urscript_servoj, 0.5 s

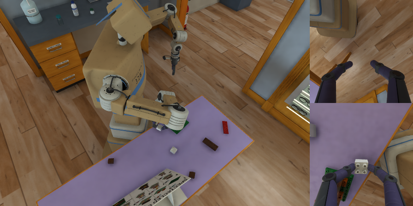R joints 86 10 -121 119 -65 -20 38, 240 -141 765, 0 0 -100, -94 35 0, 25, tips 0 -21 145, 0 20 146. L joints 85 59 -107 124 -73 -15 71, 280 344 807, 0 0 -100, -13 99 0, 43, tips 0 31 146, 0 -29 147. Torso joints 487. Base. Camera 279 -765 1861, -7 59 -80, 99 14 2
servoj([1.4944, 0.1673, -2.1045, 2.0847, -1.1287, -0.3563, 0.6564]) # right
rq_move(205) # right
set_thumb([0.000, -0.021, 0.145]) # right
set_index([0.000, 0.020, 0.146]) # right
servoj([1.4889, 1.0310, -1.8649, 2.1706, -1.2727, -0.2628, 1.2346]) # left
rq_move(167) # left
set_thumb([0.000, 0.031, 0.146]) # left
set_index([0.000, -0.029, 0.147]) # left
set_torso([0.487])
set_base([0.000, 0.000, 0.0000])

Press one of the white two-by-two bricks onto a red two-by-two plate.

servoj([1.7061, 0.0718, -1.9180, 1.8456, -1.2183, 0.0082, 0.7150]) # right
rq_move(235) # right
set_thumb([0.000, 0.008, 0.131]) # right
set_index([0.000, -0.022, 0.121]) # right
servoj([1.4858, 1.0302, -1.8660, 2.1677, -1.2697, -0.2652, 1.2320]) # left
rq_move(166) # left
set_index([0.000, -0.030, 0.147]) # left
set_torso([0.489])
